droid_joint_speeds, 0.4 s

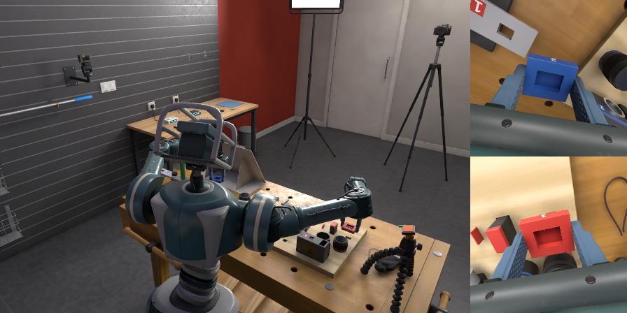R joints 100 58 -118 67 -77 74 24, 518 -474 87, 0 0 -100, -31 -95 0, 55. L joints 100 25 -104 62 -77 86 36, 591 188 171, 0 0 -100, 1 -100 0, 55. Torso joints 475. Base. Camera -810 -452 969, 85 33 -40, 36 -93 -1

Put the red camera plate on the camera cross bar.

[0.31, -0.06, -0.01, 0.05, 0.04, 0.29, 0.05, 0.59, 0.00, 0.00, 0.00, 0.00, 0.00, 0.00, 0.00, 0.59, -0.001, 0.000, 0.000, 0.000]
